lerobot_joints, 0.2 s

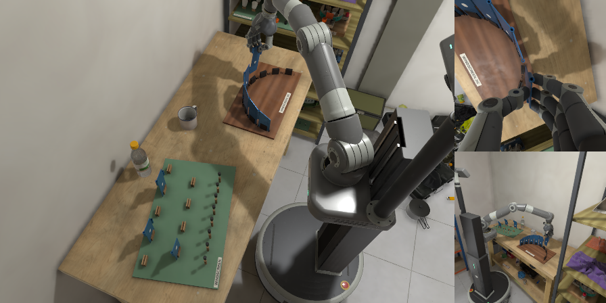R joints 60 54 -10 52 -5 87 -60, 424 -642 219, 19 4 -98, 79 -60 12, 0, tips 0 -12 175, 30 10 177, 0 8 177, -30 9 178. Torso joints 860. Base. Camera 361 697 1338, 9 -55 -83, -99 -15 0
{"j1.pos": 59.8, "j2.pos": 54.3, "j3.pos": -10.5, "j4.pos": 52.1, "j5.pos": -5.1, "j6.pos": 86.6, "j7.pos": -60.4, "grip.pos": 0, "thumb_x.pos": 0.0, "thumb_y.pos": -11.6, "thumb_z.pos": 174.7, "index_x.pos": 30.3, "index_y.pos": 9.7, "index_z.pos": 177.3, "middle_x.pos": 0.0, "middle_y.pos": 8.4, "middle_z.pos": 177.4, "ring_x.pos": -30.3, "ring_y.pos": 8.9, "ring_z.pos": 177.5, "t1.pos": 860.0, "forward.pos": 0.0, "left.pos": 0.0, "turn_left.pos": 0.0}

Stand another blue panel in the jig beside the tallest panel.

{"j1.pos": 59.7, "j2.pos": 52.8, "j3.pos": -10.3, "j4.pos": 56.2, "j5.pos": -4.0, "j6.pos": 83.4, "j7.pos": -60.0, "grip.pos": 0, "thumb_x.pos": 0.0, "thumb_y.pos": 2.9, "thumb_z.pos": 167.7, "index_x.pos": 30.3, "index_y.pos": 2.0, "index_z.pos": 174.0, "middle_x.pos": 0.0, "middle_y.pos": 1.4, "middle_z.pos": 173.9, "ring_x.pos": -30.3, "ring_y.pos": 1.2, "ring_z.pos": 174.5, "t1.pos": 860.0, "forward.pos": 0.1, "left.pos": 0.0, "turn_left.pos": 0.0}
